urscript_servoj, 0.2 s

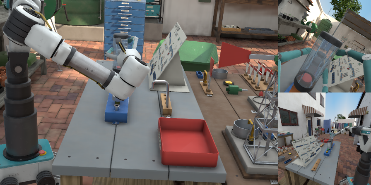R joints 85 104 -111 86 1 94 148, 370 -447 245, 25 97 -1, 97 -25 2, 63, tips 0 -45 199, 29 19 199, -28 18 199. Torso joints 285. Base. Camera -129 -1680 574, 40 85 -36, 91 -40 6
servoj([1.4878, 1.8141, -1.9318, 1.5094, 0.0256, 1.6336, 2.5902])
rq_move(163)
set_thumb([0.000, -0.045, 0.199])
set_index([0.029, 0.019, 0.199])
set_middle([-0.028, 0.018, 0.199])
set_torso([0.285])
set_base([0.000, 0.000, 0.0000])

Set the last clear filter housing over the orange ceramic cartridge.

servoj([1.4366, 1.7616, -2.0195, 1.4660, 0.0584, 1.6385, 2.4560])
rq_move(185)
set_thumb([0.000, -0.019, 0.195])
set_index([0.022, 0.000, 0.196])
set_middle([-0.018, -0.001, 0.195])
set_base([0.000, 0.000, 0.0002])
